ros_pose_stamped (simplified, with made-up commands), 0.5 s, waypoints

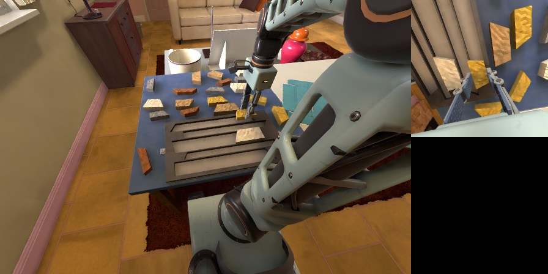R 369 -114 871, 0 0 -100, 100 1 0, 39. Base. Camera -8 122 1252, 58 -10 -81, -18 -98 0
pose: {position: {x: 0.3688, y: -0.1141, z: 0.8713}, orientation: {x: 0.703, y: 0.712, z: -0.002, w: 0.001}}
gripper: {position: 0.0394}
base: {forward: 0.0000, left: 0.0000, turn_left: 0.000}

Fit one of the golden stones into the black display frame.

pose: {position: {x: 0.3688, y: -0.1141, z: 0.8633}, orientation: {x: 0.704, y: 0.710, z: 0.001, w: 0.001}}
gripper: {position: 0.0282}
base: {forward: 0.0001, left: 0.0000, turn_left: 0.000}
